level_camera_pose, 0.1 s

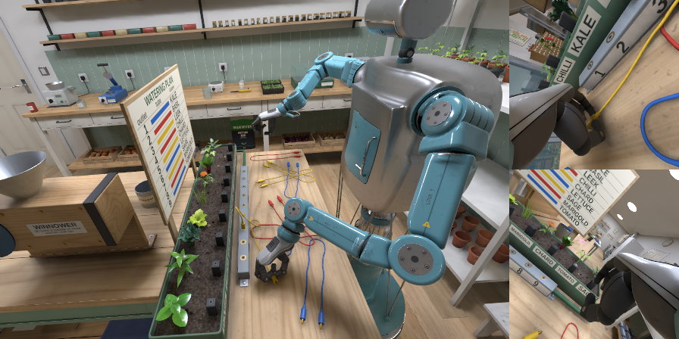R -2 476 1050, -36 93 -1, -93 -36 -3, 12, tips 17 28 106, 18 66 108, 6 44 74. L 13 654 420, 11 95 -31, 93 1 36, 1, tips 18 -35 105, 19 -58 107, 7 -43 66. Base. Camera 652, -4 54 84, 100 7 0
R500619512464593499407464497012t500500500i500500500m500500500 L503663355511595469593501536001t500500500i500500500m500500500 B500500500

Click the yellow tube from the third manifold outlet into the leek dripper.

Rt500499501 L503660355509595470593502536001t503480488i505520486m500500498
